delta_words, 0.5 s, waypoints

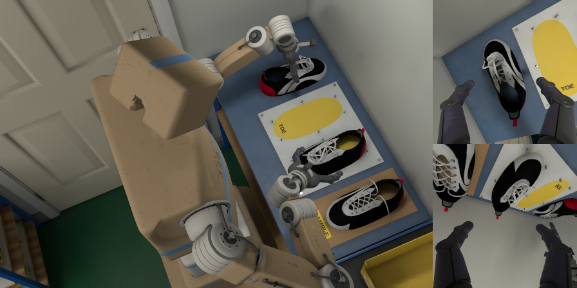R 126 1466 595, 48 64 60, -78 0 63, 115, tips 0 -66 146, 0 65 147. L 79 1519 984, 20 97 15, -1 15 -99, 113, tips 0 66 146, 0 -64 147. Base. Camera 1660, -11 90 41, 99 12 0

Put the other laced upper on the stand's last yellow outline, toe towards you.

R right 0 tipaway 0 close 1t500499500i500501500 L left 19 down 26 away 19 tipnear 12 ccw 22 tipleft 15t500500500i500500500 B500500500
